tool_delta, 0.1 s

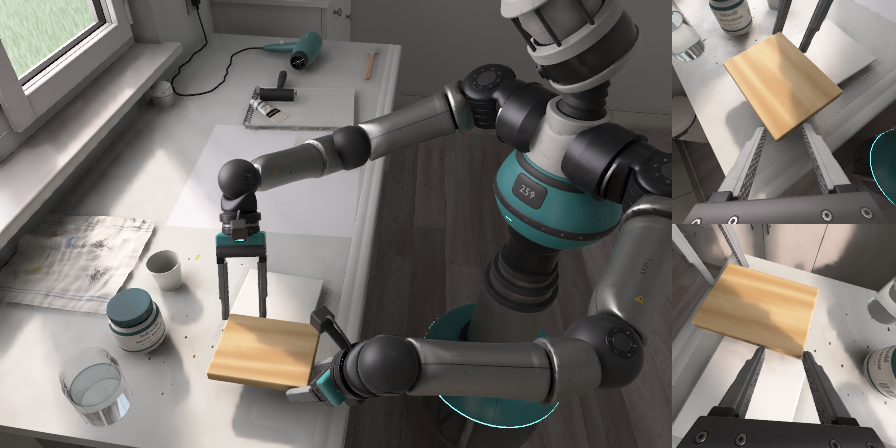R -158 698 547, 2 80 -60, -100 -2 -6, 52. L -42 698 414, -45 80 39, 65 0 76, 51. Camera 756, 0 67 74, 100 0 0

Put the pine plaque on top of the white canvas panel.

R470489475501502501498 L534534519498503502499
